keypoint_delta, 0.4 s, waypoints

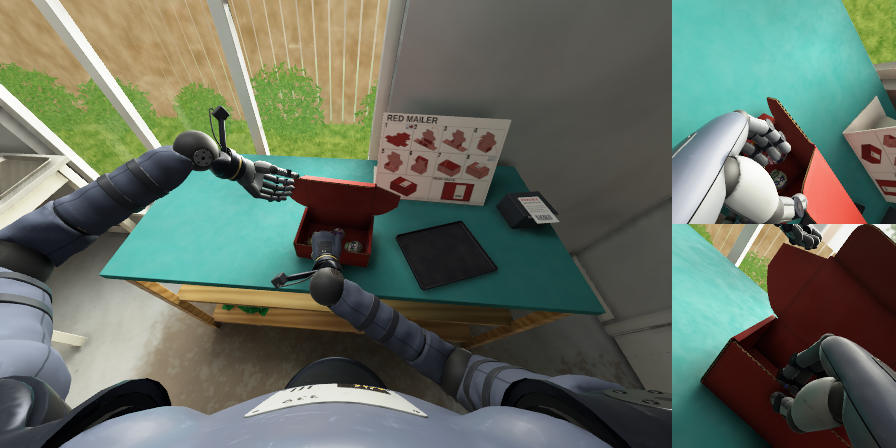R -45 572 338, -3 93 37, -7 -37 93, 0, tips 17 43 122, 22 57 125, 4 55 123, -12 52 121, -28 54 109. L -118 399 447, 93 34 13, 36 -83 -43, 47, tips 15 -16 124, 21 -78 125, 4 -78 126, -13 -78 122, -27 -80 109. Base. Head 0 53. Camera 1448, 0 80 60, 100 0 0

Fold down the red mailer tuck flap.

R498476501502502494501497507t500494500i499506500m500505500r500506500l500506500 L452490505497512489504493501t500493499i500504499m500502499r500501500l500501500 B500500500
